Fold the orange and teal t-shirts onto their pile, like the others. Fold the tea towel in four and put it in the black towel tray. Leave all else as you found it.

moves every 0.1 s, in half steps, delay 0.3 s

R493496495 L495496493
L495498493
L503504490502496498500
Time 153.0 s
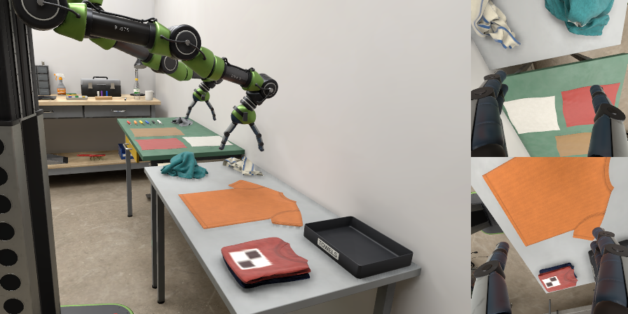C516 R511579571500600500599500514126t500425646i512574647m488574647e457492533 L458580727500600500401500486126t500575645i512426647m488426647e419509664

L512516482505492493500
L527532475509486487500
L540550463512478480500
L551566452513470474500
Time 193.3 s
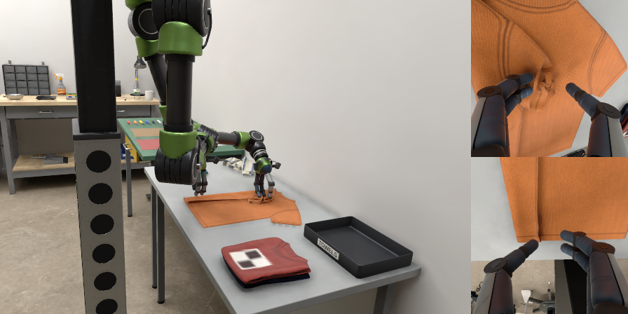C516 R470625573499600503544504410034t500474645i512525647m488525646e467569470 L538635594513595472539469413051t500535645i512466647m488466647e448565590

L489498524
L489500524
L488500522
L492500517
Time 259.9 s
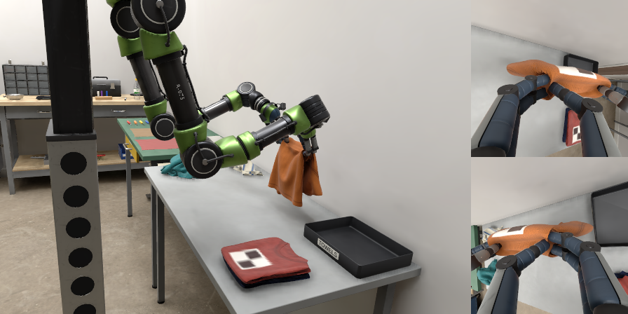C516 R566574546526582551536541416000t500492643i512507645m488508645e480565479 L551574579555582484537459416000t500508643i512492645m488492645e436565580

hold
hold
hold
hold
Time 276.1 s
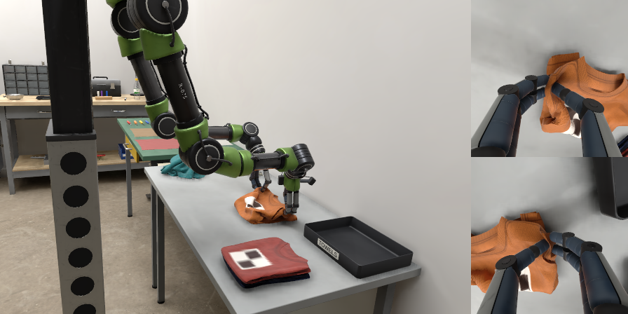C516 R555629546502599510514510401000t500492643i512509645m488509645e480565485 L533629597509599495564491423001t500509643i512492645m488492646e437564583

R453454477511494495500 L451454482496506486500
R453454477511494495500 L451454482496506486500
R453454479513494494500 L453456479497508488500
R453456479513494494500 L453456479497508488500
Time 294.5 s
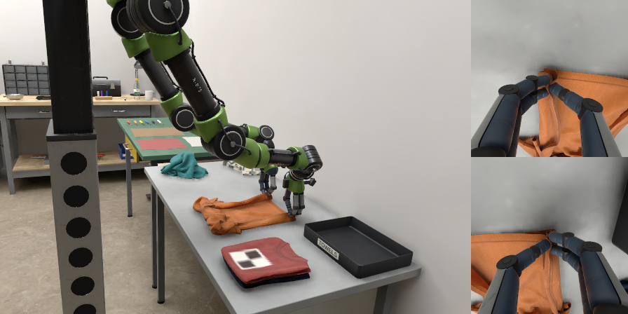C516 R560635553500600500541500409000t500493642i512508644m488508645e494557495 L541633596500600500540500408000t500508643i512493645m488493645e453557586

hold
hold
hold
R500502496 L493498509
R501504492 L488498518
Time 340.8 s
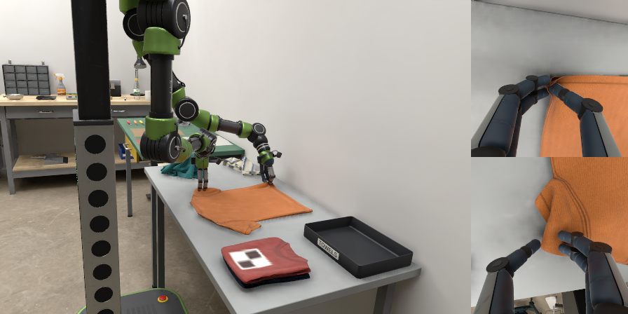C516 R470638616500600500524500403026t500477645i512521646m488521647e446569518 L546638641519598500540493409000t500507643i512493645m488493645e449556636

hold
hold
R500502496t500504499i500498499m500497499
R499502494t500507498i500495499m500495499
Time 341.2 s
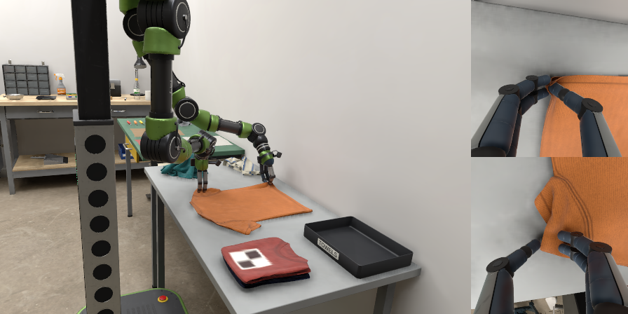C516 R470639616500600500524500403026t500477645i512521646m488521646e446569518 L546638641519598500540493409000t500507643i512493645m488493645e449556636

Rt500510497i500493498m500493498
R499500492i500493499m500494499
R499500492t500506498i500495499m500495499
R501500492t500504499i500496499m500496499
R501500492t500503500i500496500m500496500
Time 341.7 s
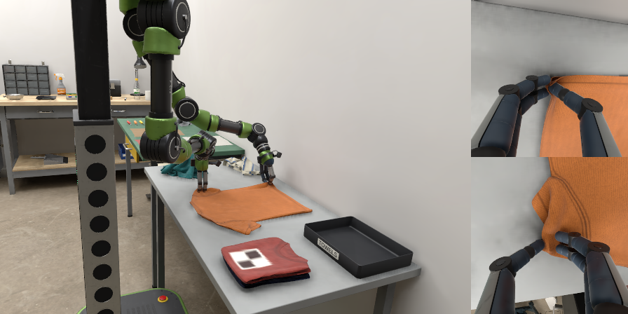C516 R470639615500600500524500403013t500485643i512516645m488516645e446569518 L546638641519598500540493409000t500507643i512493645m488493645e449556636

Rt500502500i500497500m500497500
R499500494t500502500i500497500m500497500
R499500494t500503500i500497500m500497500
hold
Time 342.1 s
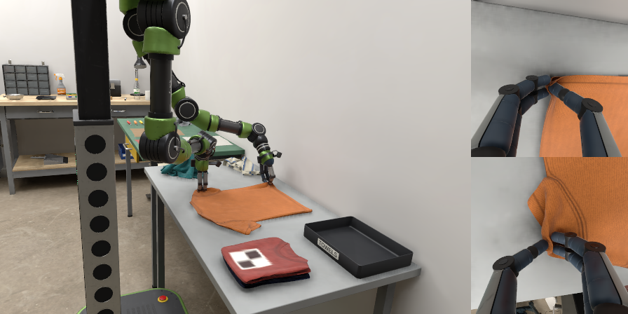C516 R470639614500600500524500403004t500490642i512511644m488511644e446569517 L546638641519598500540493409000t500507643i512493645m488493645e449556636

Rt500503499i500497499m500497499
Rt500504499i500497499m500496499
hold
hold
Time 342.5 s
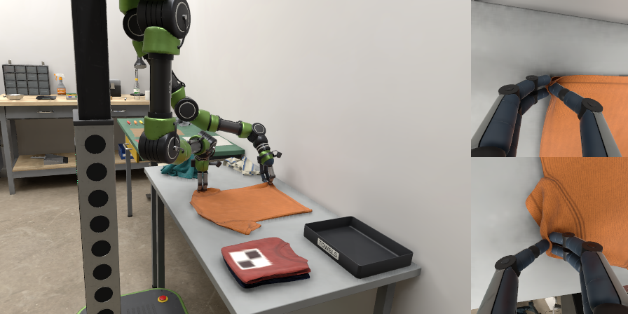C516 R470639614500600500524500403000t500492642i512508644m488508644e445569516 L546638641519598500540493409000t500507643i512493645m488493645e449556636

Ri500497499
Rt500503499m500497499
hold
hold
Rt500504499
hold
Rm500496499
Ri500496499
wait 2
R503486490500498500500t500504498 L501490494502500500500
R506474481502496502500i500496499 L503482488504500500500
R509462475504494502500 L506476483506500499500
R511458471506494503500 L506474479508500499500
R511454471506494503500m500496499 L508474479508500499500
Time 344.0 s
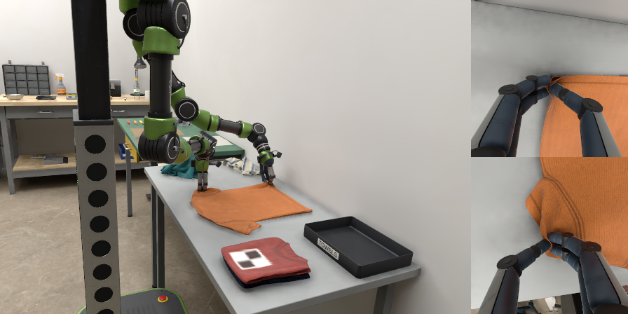C516 R470639613500600500524500403000t500493643i512507644m488507645e445569516 L546637641519598501540493409000t500507643i512493645m488493645e449556636

R511454471506494503500 L506472479508500499500
R511456471506494501500i500496499 L506472479508500499500
R511456471506494501500t500505498 L506474479508500499500
R514460464506492501500 L509476475508500499500
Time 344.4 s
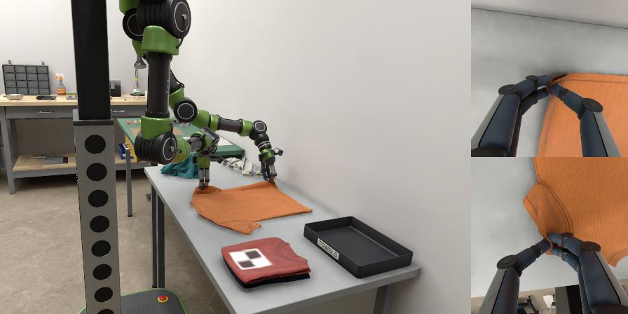C516 R472633609499600503527503404000t500493643i512507645m488507645e443569512 L548634638519598504540496409000t500507643i512493645m488493645e448557634

R517462458506492503500m500496498 L513478470508500499500
R520468451506492503500i500496498 L514478464508500499500
R522468449508492503500 L514480464510500499500
R522470449508492501500 L514480462510500501500
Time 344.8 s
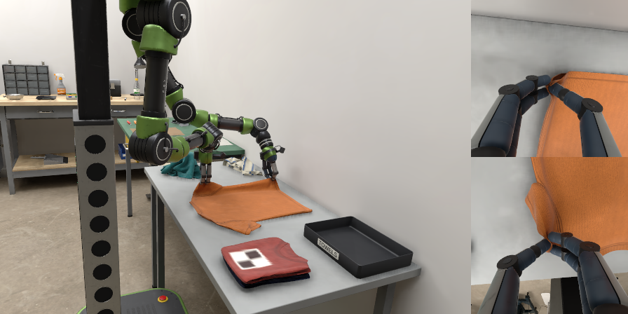C516 R474626605497600507530507405000t500493643i512507645m488506645e440568508 L549630635519598508540500409000t500507643i512493645m488493645e447558632

R520472447508490501500 L514482464510500499500
R520488447508492503500 L514492464510500501500
R520504447509494507500 L512502464508500501500
R522520449509494507500 L512510464508500501500
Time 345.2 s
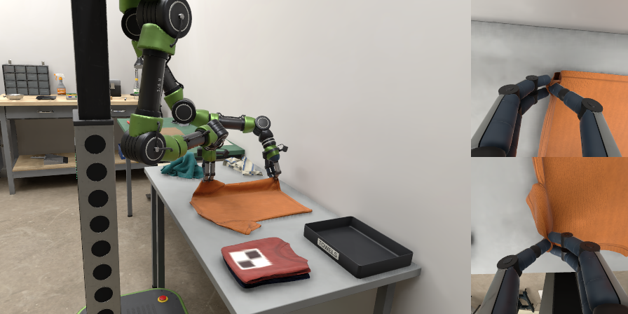C516 R477621597495599511534512407000t500493643i512507645m488506645e435567505 L551627630519597513540504409000t500507643i512493645m488493645e448558629

R522526449509494509500 L512514466508500501500
R520530449511494509500 L514516466508500501500
R520530449511496509500 L512516466508500501500
R517532454509496507500 L510518469508500499500
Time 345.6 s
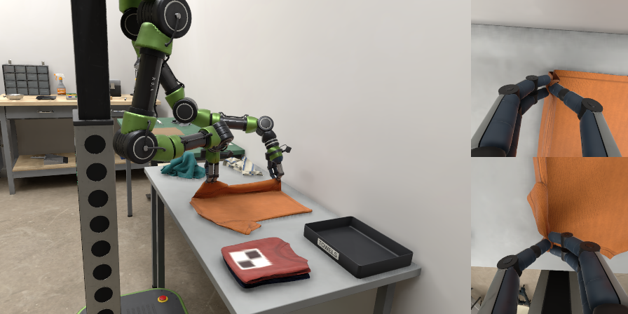C516 R481621590492598515537517409000t500493643i512507645m488506645e429566505 L553627625519597518540509409000t500507643i512493645m488493645e451556627

R517530460507498505500 L511518471508500499500
R514530464505498505500 L509520475508502499500
R514532466 L509520475508502499500
R514532466503498506500 L509520475508502499500
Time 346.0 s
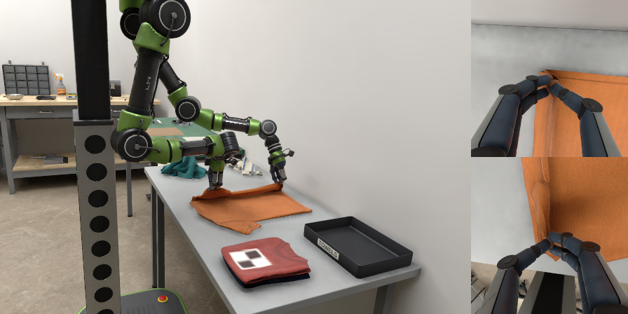C516 R484626582487597521539524411000t500493643i512507645m488506645e425566509 L556629620518596522540513409000t500507643i512493645m488493645e454554624

R514532466503500506500 L509520475508500499500
R514532466505500505500 L507522475506500499500
R512530468504500503500 L507520477506500499500
R509522477 L504514483
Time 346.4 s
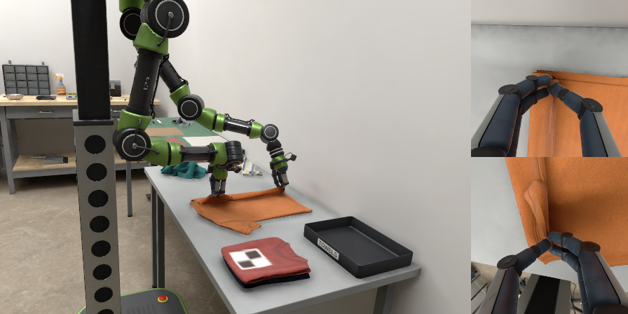C516 R487630576484596523539528412000t500493643i512507645m488506645e425566513 L558633616519595526540517410000t500507643i512493645m488493645e457552621

hold
hold
R498500498
hold
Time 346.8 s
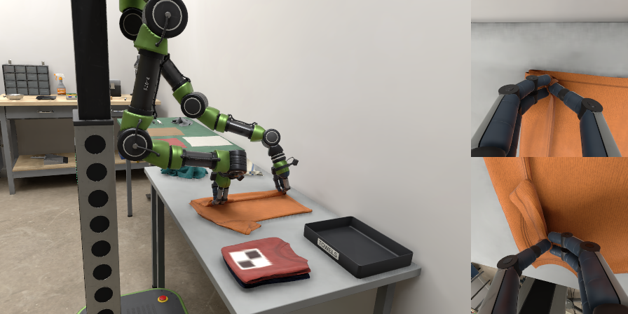C516 R489635572482595526538531413000t500493643i512507645m488506645e426567516 L559636612519594529540520410000t500507643i512493645m488493645e461549619

hold
hold
hold
hold
L496498502
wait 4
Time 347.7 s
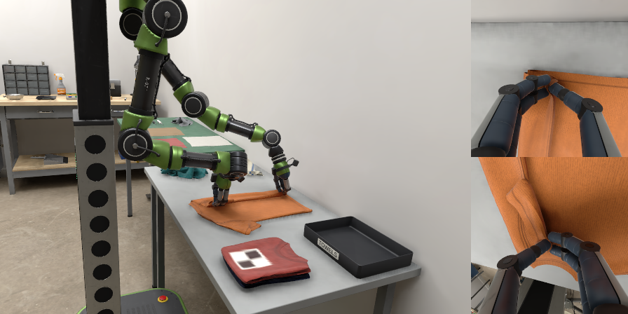C516 R489636571481595526539531413000t500493643i512507645m488506645e426567517 L559637612519594530540520410000t500507643i512493645m488493645e461549619

hold
R498500498496500498500t500503499i500497499m500498499 L498500498498500498500t500497499i500503499m500503498
R500500498494500497500t500496501i500504501m500504501 L500500496495500495500t500504501i500496500m500496500
R500500496489500495500t500488503i500512502m500512502 L500498496495500493500t500512502i500489501m500489501
R500500496489500493500t500485503i500514502m500514502 L500498496493500493500t500514503i500487502m500487502
R500500496489500493500 L500498496493500493500t500511502
R499500494489500493500i500505500 L500498496491500493500m500494500
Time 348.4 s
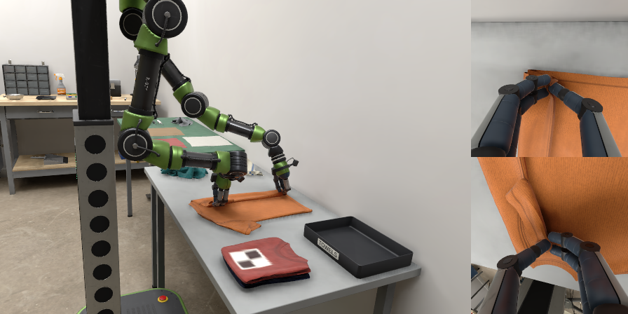C516 R489636571482595524539529413000t500493643i512507645m488507645e426567516 L559637612519594529540519410000t500508643i512492645m488492645e461549619

R502500496489500493500t500498500 L500500496491502491500
R501500494489500493500 L499500494491502491500i500499500m500499500
R502500496489500493500 L499498494493502491500
R501500494489500493500 L501498494493500491500
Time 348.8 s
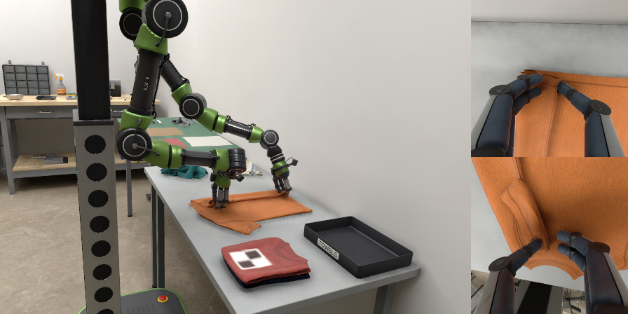C516 R490636570485597519539523411024t500479646i512520647m488520647e426566515 L560637611523594525541515410024t500522645i512480647m488480647e459551619

R503496490489500493500 L501496490493500493500
R504494485489500491500 L502492486495500493500
R506490481489500491500 L504488481495500491500
R506486479489500491500 L504486481
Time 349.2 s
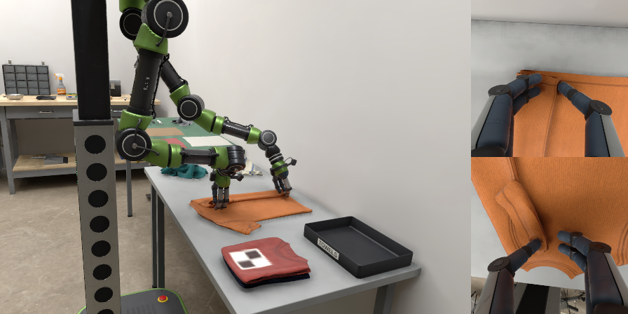C516 R490636569488598513540517410025t500478646i512521647m488521647e425566514 L560637610527594521540509409026t500522645i512479647m488479647e457553620

R504476485489500493500 L498476486494500497500
R503466492491502493500 L493464491493500505500
R504458500493502493500 L487456495491500509500
R502454502493500491500 L488452497490500513500
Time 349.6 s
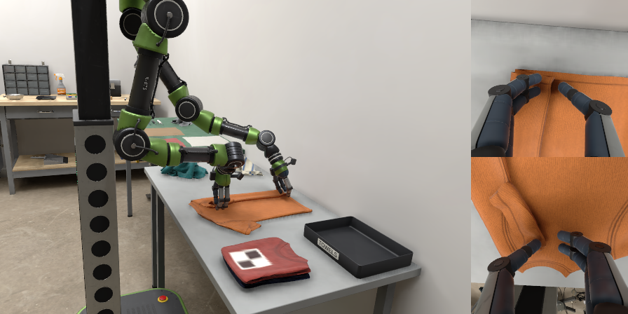C516 R491635566493599507541510409025t500478646i512521647m488521647e424566513 L561636607531593519541504409026t500522645i512479647m488479647e455554620

R502452504493500493500 L486452498490500513500
R500454502493500493500 L488452497490500513500
R500466502 L490464497
R498480500498500496500 L494478499495500507500
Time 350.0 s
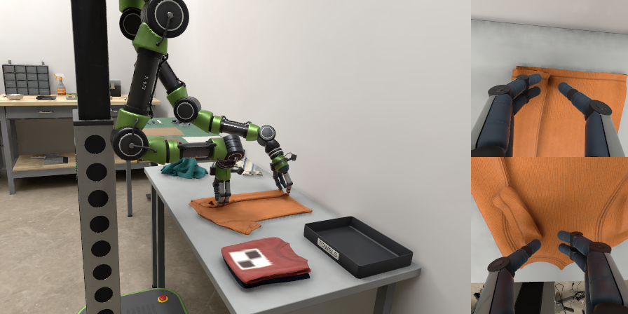C516 R492630565496600503540504409025t500478646i512521647m488521647e423565512 L560630606528595515541502409026t500522645i512479647m488479647e453555620

hold
R498496500
hold
hold
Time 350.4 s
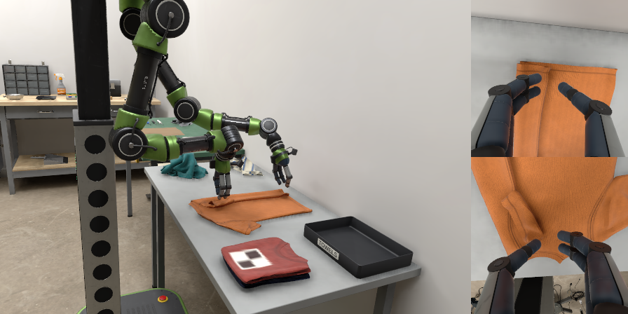C516 R493624565500600500540500409025t500478646i512521647m488521647e423565511 L558624606523597510541500409026t500522645i512479647m488479647e453555621

B501496500
B502485500
B504470500
L501500494 B506457500
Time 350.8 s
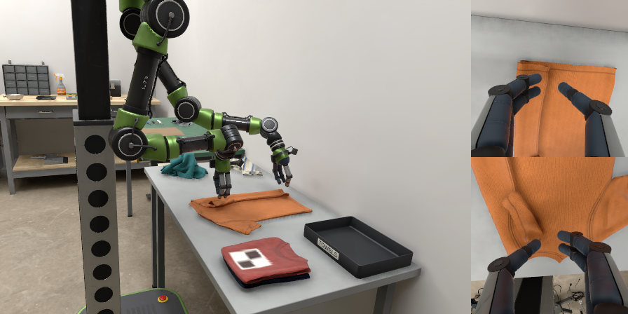C516 R493624565500600500540500409025t500478646i512521647m488521647e422565510 L558624606522597510541500409026t500522645i512479647m488479647e454555621

B507451500
B507452500
B505461500
B503475500
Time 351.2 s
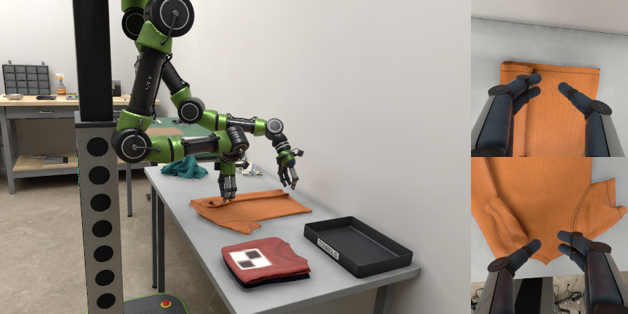C516 R499624555500600500541499409025t500478646i512521647m488521647e428565502 L565624595522597509541499409026t500522645i512479647m488479647e459555612

hold
hold
hold
hold
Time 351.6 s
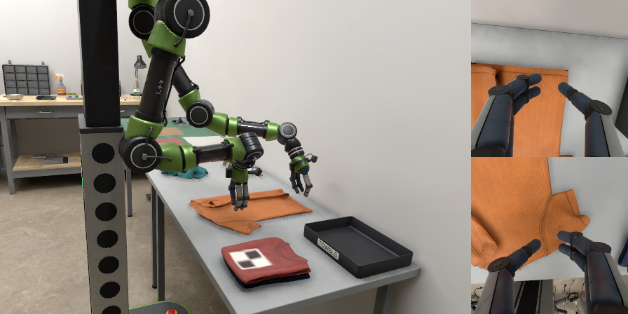C516 R508624540500600501540501408025t500478646i512521647m488521647e437565487 L573624581522597510541501409026t500522645i512479647m488479647e468555598

hold
hold
hold
hold
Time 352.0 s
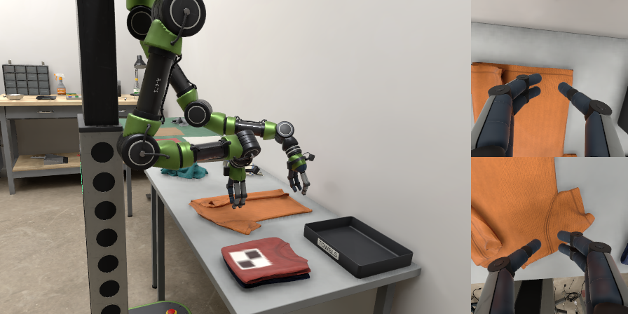C516 R506624543500600500541500409025t500478646i512521647m488521647e437565487 L572624583522597509541499409026t500522645i512479647m488479647e468555598

hold
hold
hold
hold
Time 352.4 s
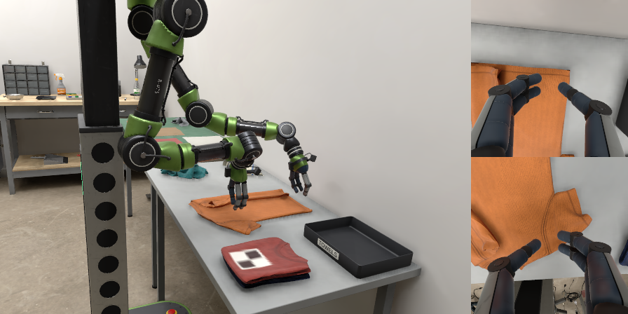C516 R507624542500600500540500409025t500478646i512521647m488521647e437565487 L573624582522597510541500409026t500522645i512479647m488479647e468555598

hold
R531498488500500498500 L469498490498500502500
R562496477502500498500 L439498481498500504500
R591494467502500496500 L414498472497500506500
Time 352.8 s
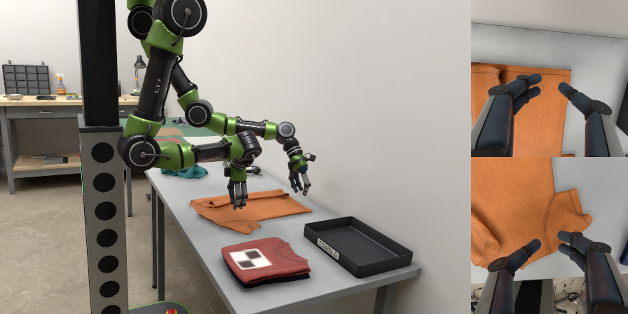C516 R507624542500600500540500409025t500478646i512521647m488521647e437565487 L572624583522597510541500409026t500522645i512479647m488479647e468555598

R602494462502500496500 L406498469497500506500
R606494459501500494500 L404498469497500506500
R608496459501500494500 L401498467497500506500
R608494459501500494500 L401498467497500508500
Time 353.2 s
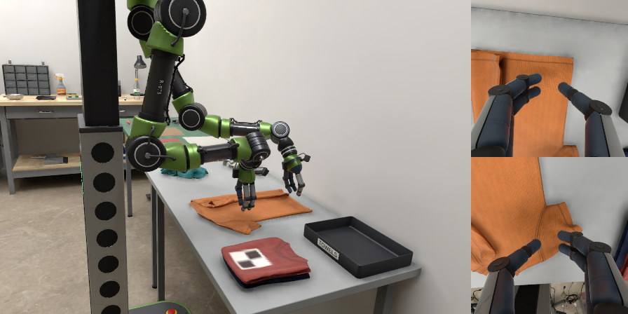C516 R516623539501600501540500409025t500478646i512521647m488521647e440566492 L564624580520598508541500409026t500522645i512479647m488479647e462558598

R606494459501500494500 L401498467497500508500
R606494459 L401498467497500508500
R605496465502500496500 L403498467497500508500
R595498499 L414500454497498508500
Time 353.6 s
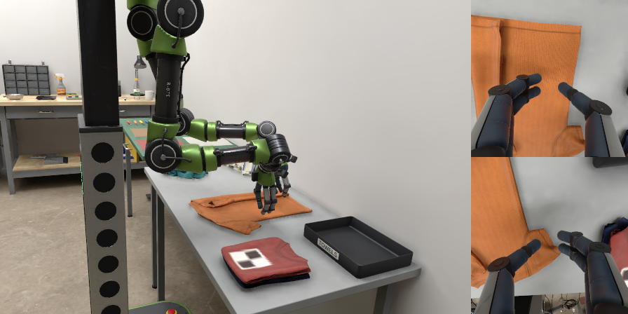C516 R533623533504600502540501409025t500478646i512521647m488521647e452569498 L549624574517598507541499409026t500522645i512479647m488479647e449564597

R581502539500498498500 L426502440497496508500
R571504570 L437504427495494509500
R565506587498498500500 L440504423495492509500
R563506593498498500500 L442504420495492511500
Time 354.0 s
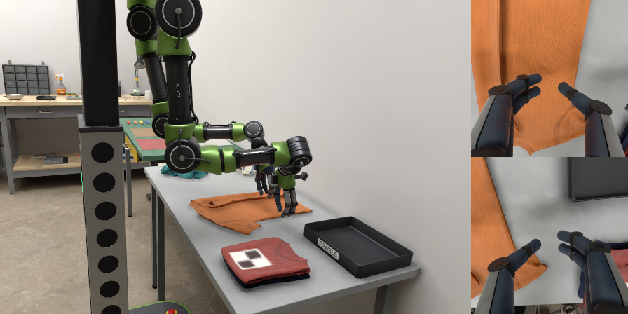C516 R549623529505600503540501409025t500478646i512521647m488521647e466569501 L535624569512599505541500409026t500522645i512479647m488479647e437567598

R563508593498498502500 L442506420495492511500
R563508593 L442506418495492511500
R563508593500498502500 L442506418495492509500
R563506593500496502500 L444504418495492509500
